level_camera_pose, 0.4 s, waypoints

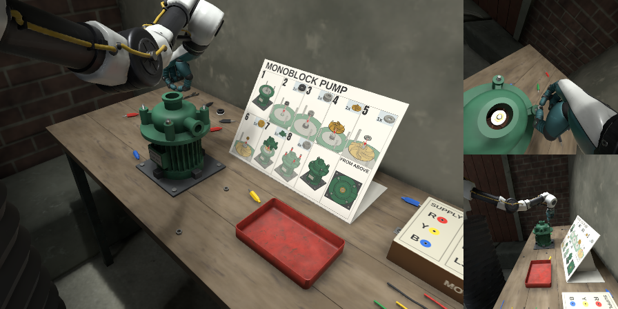R -154 388 878, 0 100 -9, -79 5 62, 2, tips 18 34 106, 19 58 108, 6 45 63, -10 43 55, -22 42 51. Base. Camera 592, -1 57 82, 100 1 0
R462597470500600491421505562002t500500500i500500500m500500500r500500500l500500500 B500500500

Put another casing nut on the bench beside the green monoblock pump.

R458589465499600491426506567000t500503498i501497498m500500501r500499501l501500500
